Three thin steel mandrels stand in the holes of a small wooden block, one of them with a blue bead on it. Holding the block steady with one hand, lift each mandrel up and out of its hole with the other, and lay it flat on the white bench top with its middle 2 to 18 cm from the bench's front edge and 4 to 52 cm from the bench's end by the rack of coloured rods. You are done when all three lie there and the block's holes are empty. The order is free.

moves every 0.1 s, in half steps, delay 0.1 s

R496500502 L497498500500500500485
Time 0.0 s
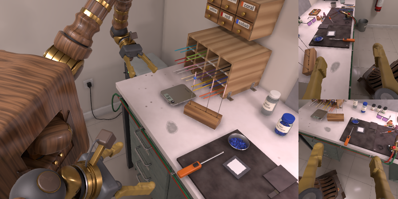C540 R494608321558557558563515423100e430548226 L498623433551543426426477437100e474534438

L507512507501498499500
L525530517503496497500
L545554528506494497500
L562570536507494495500
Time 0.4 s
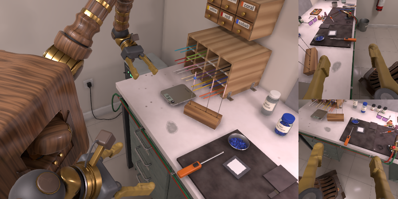C540 R494608321558557558563515423100e430548226 L502627435552544427427479435085e475537441

L571580538510492495500
L574584541511490494500
L575586542511490494500e534572534
L577586543510490493500e531578534
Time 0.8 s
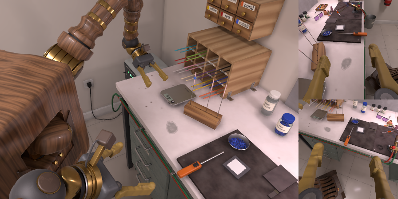C540 R494608321558557558563515423100e430548226 L515641441557546431429485431085e479548448

L578586542510490493500
L578586542511488494500
L577586543511488494500
L577586543511488494500
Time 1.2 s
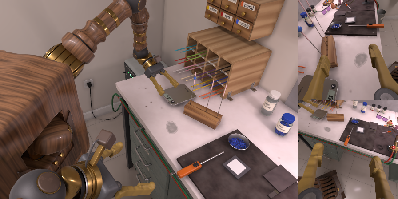C540 R494608321558557558563515423100e430548226 L529657448562547437432491427085e482561455

L577584543511490494500
L573580542510490495500e519596518
L564572537510490495500
L554560530508492497500
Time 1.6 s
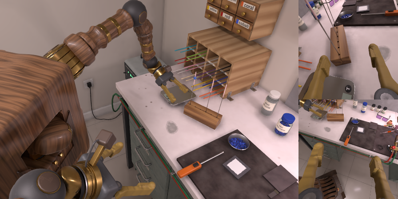C540 R494608321558557558563515423100e430548226 L541669454566547442435496424085e482573460

L536542523507494495500
L518520513
hold
hold
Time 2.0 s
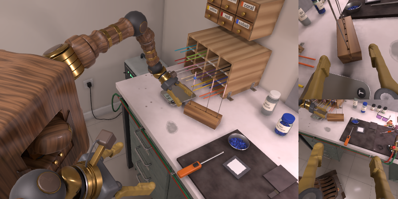C540 R494608321558557558563515423100e430548226 L548677458569548445438500422085e483584462

hold
hold
hold
hold
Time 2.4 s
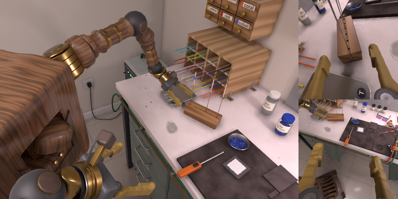C540 R494608321558557558563515423100e430548226 L548677458569548446438500422085e483583462

L494492500
hold
hold
hold
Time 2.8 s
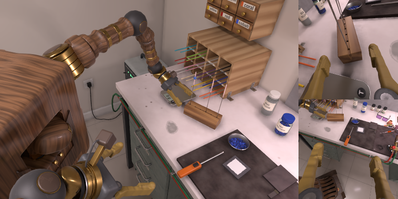C540 R494608321558557558563515423100e430548226 L547676458569548446438500422085e483583462

hold
L515510487
L534524472
L551536460
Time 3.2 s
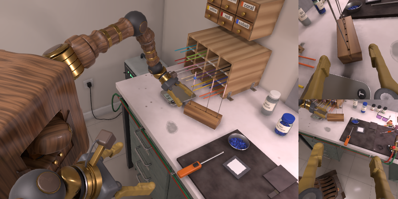C540 R494608321558557558563515423100e430548226 L550678456569548445438500422085e484585461

L551540460
L542536463
L531528472
L518514481
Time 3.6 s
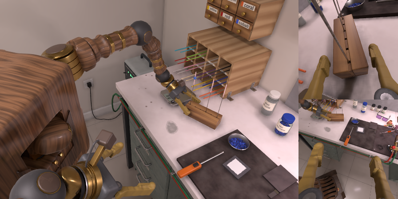C540 R494608321558557558563515423100e430548226 L559685449569548445438500422085e489592457

hold
L499498499
hold
hold
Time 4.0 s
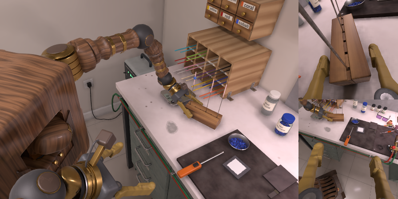C540 R494608321558557558563515423100e430548226 L560686448569548446438500422085e490593456

hold
hold
L496496502500500500460
L496496502500500500460
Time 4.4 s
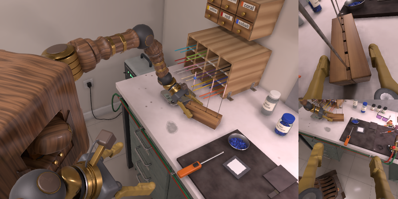C540 R494608321558557558563515423100e430548226 L560686448569548446438500422084e490593456

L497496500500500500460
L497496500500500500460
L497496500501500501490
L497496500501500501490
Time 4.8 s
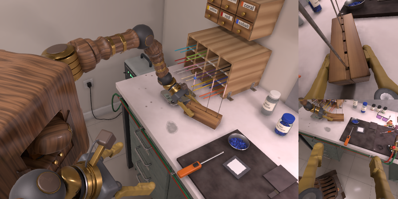C540 R494608321558557558563515423100e430548226 L560687448569548445438500422060e490594456

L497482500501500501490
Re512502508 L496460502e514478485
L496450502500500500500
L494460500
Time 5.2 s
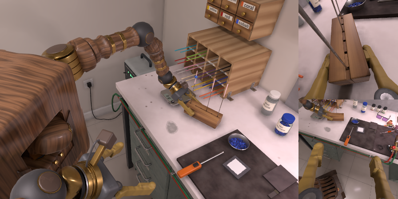C540 R494608321558557558563515423100e430548226 L560682448568549446438500421061e489589456

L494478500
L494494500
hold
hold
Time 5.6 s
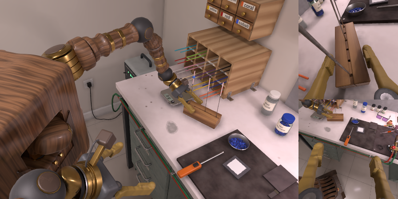C540 R494608321558557558563515423100e430548226 L560680448569548446438500422061e489587457

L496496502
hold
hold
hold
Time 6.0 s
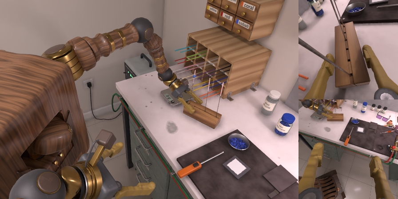C540 R494608321558557558563515423100e430548226 L560681448569548446438500422060e489587457

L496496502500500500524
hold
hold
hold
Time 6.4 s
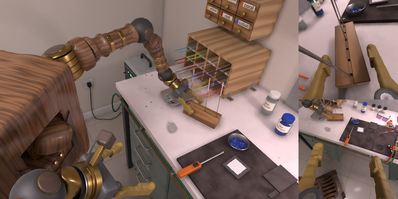C540 R494608321558557558563515423100e430548226 L560681448569548445438499422084e489588457

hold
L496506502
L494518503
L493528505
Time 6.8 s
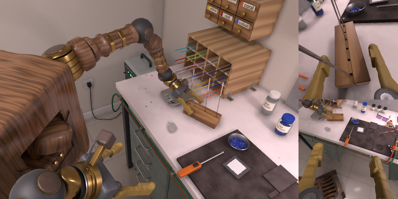C540 R494608321558557558563515423100e430548226 L560682448568548445438499422084e489589456

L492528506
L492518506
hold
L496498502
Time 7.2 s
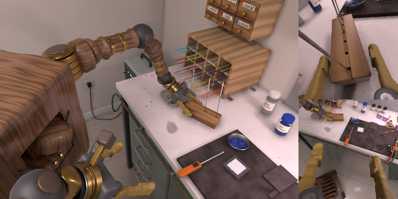C540 R494608321558557558563515423100e430548226 L559686449568548445438499422084e489593456

hold
hold
L496496502501500499460
L496496502501500499460
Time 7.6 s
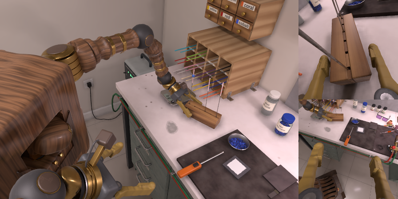C540 R494608321558557558563515423100e430548226 L559686449569548445438500422084e490593456

L496496502500500500460
hold
hold
hold
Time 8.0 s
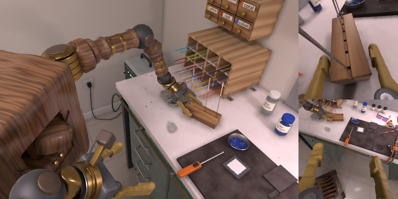C540 R494608321558557558563515423100e430548226 L559686449569548445438499422077e489593456

L497496500501500499460
L497496500501500499460
L497496500501500499490
L497496500500500500490
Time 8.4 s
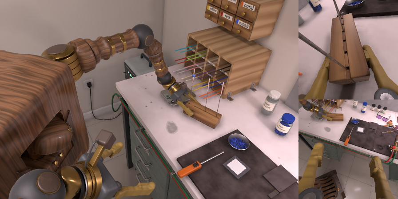C540 R494608321558557558563515423100e430548226 L559686449569548445438500422060e489593456

L497486500500500500490
L497464500
L497450500
hold
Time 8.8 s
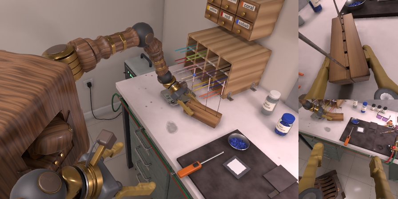C540 R494608321558557558563515423100e430548226 L559683449568549446438500422060e489589457

L494476500
hold
L496492502
hold
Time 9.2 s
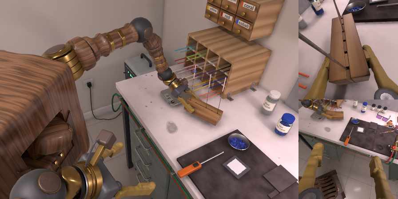C540 R494608321558557558563515423100e430548226 L559681449568549446438500422060e488587457

R495510512501498499485 L488492495500506497500
R501528531501494496500 L475494483500520497500
R509552552503490494500 L462496470500536497500
R516570572503486494500 L455496464500544500500
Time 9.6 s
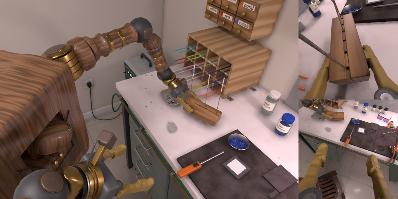C540 R495610324557556560564514425085e433550226 L557680447565548441433500426060e488588457

R519580583504484493500 L453496462500546500500
R518586590504482490500 L452496461500546500500
R518588590504482490500 L452496464499546499500
R518588590504482490500 L452496464500546500500e535534459
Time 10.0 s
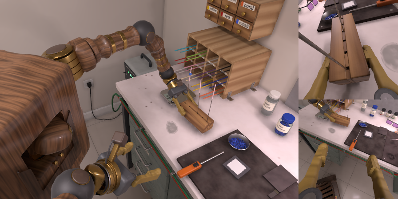C540 R499626339553552567573512432085e455571234 L549681440544548424414500450060e491590454

R519588588504482490500 L453494462499546499500
R519588588505482488500 L450494462500546500500
R519588588505482488500 L450496462499546499500
R518588587504482490500 L449496464500546500500
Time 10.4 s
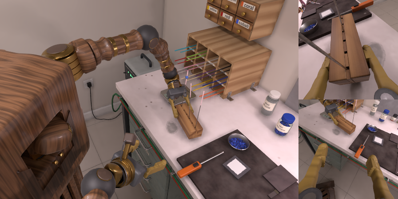C540 R503639353549548573579510440085e464585242 L542681434524548416404500472060e494592451

R518588587504482490500 L450496465500546500500
R518588587504482490500 L452494464500546500500
R521588587504482490500 L450494465499546499500
R521588587504482490500 L450496465499546499500
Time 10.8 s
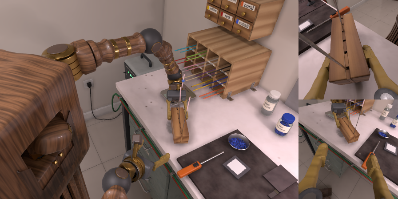C540 R508656370543543580586506450085e470607257 L533681428497549413400500503060e498593445

R519588586502482489500 L453502468499546501500
R518584581502482489500 L459510473499542501500
R516578574502484491500 L469520480500536500500
R514566565501486493500 L478526488500526500500
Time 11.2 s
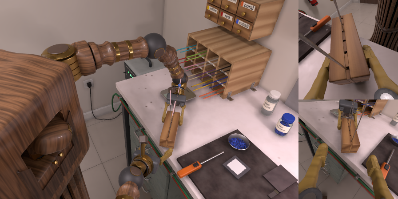C540 R512671384537539585591502459085e470622271 L527683423475548416404500529060e501596439

R509550549501490496500 L487522493499516499500
R505528527
R500510508500498497500
L494496500500500500500
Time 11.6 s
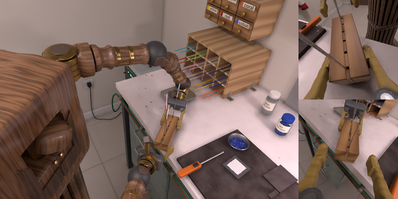C540 R513678390534537586593500464085e468628278 L526686422469548418407500536060e502601438

R497498500
hold
hold
hold
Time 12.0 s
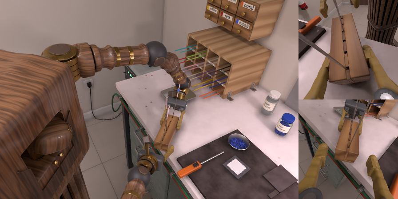C540 R514678390534537586593500464085e468628278 L526686422469548418407500536060e502601438

hold
R494496500
hold
hold
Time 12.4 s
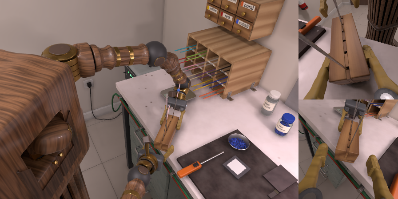C540 R513677390534537586593500464085e468628278 L526686422469548418407500536060e502601438

hold
L494496497500500500525
hold
hold
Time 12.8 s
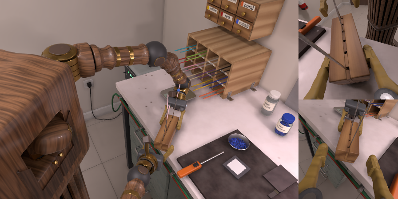C540 R513677390534537586593500464085e468628278 L526686422468548418407500536078e502601437

hold
R497500503 L496494502
R502510518 L501478514
R510524536 L507458531
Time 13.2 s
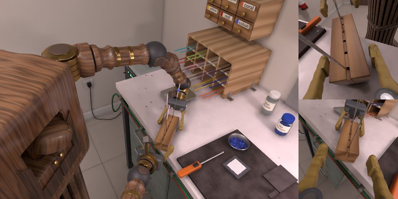C540 R514678391534537586593500464085e468628279 L526686423468548418407500536085e502601438

R516534550 L512434549500496500500
R516536553 L514416559500492500500
R513530548 L511408559500484500500
R509524538 L511404553497480500500e487468523
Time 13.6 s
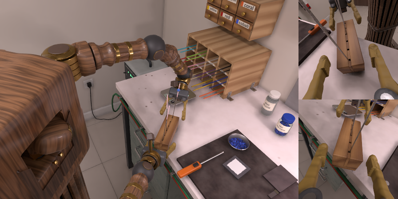C540 R517684400533537587593500464085e466632291 L529674432472548417405500532085e499594443

R504516522500502500500 L505414545497478500500
L504428537497482500500
L499452521499488501500
hold
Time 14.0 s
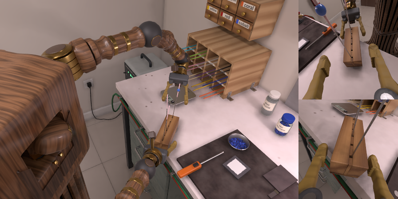C540 R518686403534537586593500463085e465634295 L531661439482547414402500521085e496586448

L496490502500498500500
hold
hold
hold
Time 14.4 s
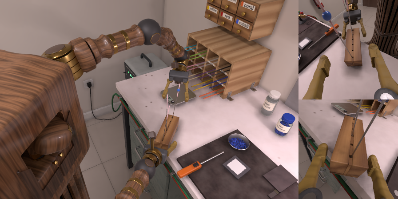C540 R518686403534537586593500463085e465634295 L531660439482547413402500520085e496585448

hold
hold
L496498499
hold
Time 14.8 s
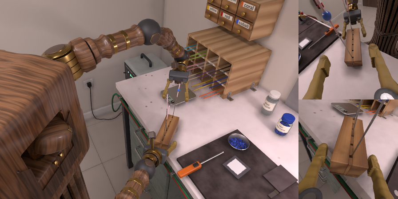C540 R518686403534537586593500463085e465634295 L531660439482547413402500520085e496585448

hold
hold
R497498500500500500460 L492496485500500500460
R496498502500500500460 L490496472500500500460
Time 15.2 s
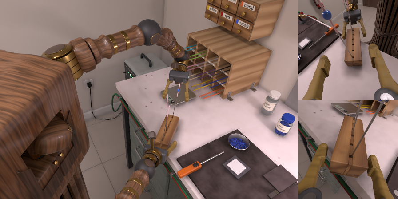C540 R518686403534537586593500463081e465634295 L531661439482546413402500520085e496585448

R494496500500500500460 L491496462500500500460
R496496499500500500460 L491496465500500500460
R496496499500500500490 L490496469501500499466
R496496499500500500490 L492496473
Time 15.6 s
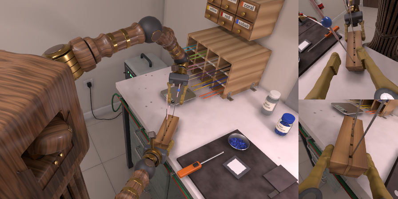C540 R518686403534537586593500463060e465634295 L531661434482546413402500520029e497582447

R494496500500500500490
L494496492
hold
hold
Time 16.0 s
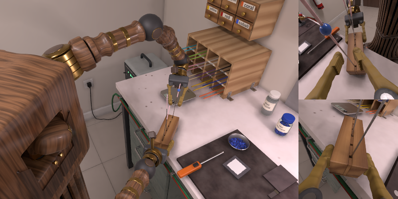C540 R518686403534537586593500463060e465634295 L530661431483547413402500520022e497579445

R496498499
hold
hold
hold
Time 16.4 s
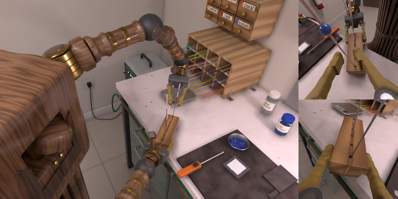C540 R518686403534537586593500463060e465634295 L530661431482547413402500520022e497579445

L496496499500500500478
hold
hold
hold
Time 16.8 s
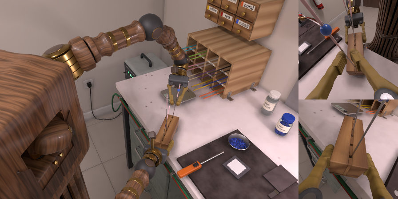C540 R518686403534537586593500463060e465634295 L530660431482546413402500520001e497579445

hold
hold
L496480502
L497452500
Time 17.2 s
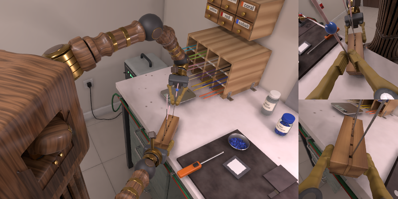C540 R518686403534537586593500463060e465634295 L530660431482546413402500520001e497579445

L497424500
L496414499
L494428500
L494456500
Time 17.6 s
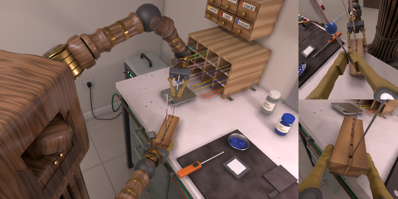C540 R518686403534537586593500463060e465634295 L530648431483547413402500520001e494568445

hold
hold
hold
L478500524510500498500e512512490
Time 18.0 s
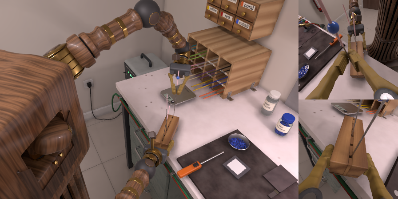C540 R518686403534537586593500463060e465634295 L530646431482547413402500520001e494567445

L460504553518500495500e503498494
L441510582531502493500
L432516598538502491500
L432524601544502491500
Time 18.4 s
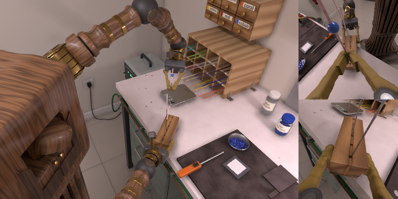C540 R518686403534537586593500463060e465634295 L524647440484556419402501520001e492564446

L435530598545502490500
L437534592548504489500
L441536587548504489500
L445538583548504489500
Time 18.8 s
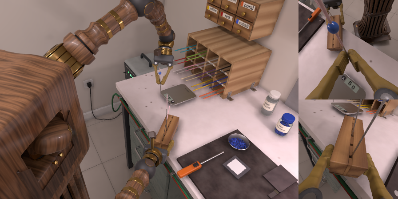C540 R518686403534537586593500463060e465634295 L513653458488579439402502522001e488557446

L448540580548502489500
L451540577548502489500
L452540573546502491500
L453540571546502491500e515502481
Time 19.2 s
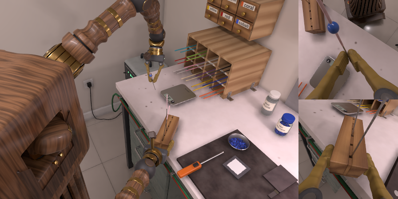C540 R518686403534538586593500463060e465634295 L505661472493593463403502523001e486554446

L455542570545502490500e514504485
L456542568546502488500
L456542568546502488500
L456540568548502489500
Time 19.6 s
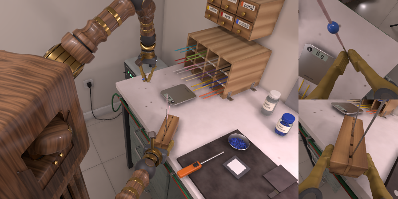C540 R518686403534538586593500463060e465634295 L498668483499599489403502525001e484553447

L458540570548502489500
L458538570548502489500
L456540571546502488500
L457546564545502490500
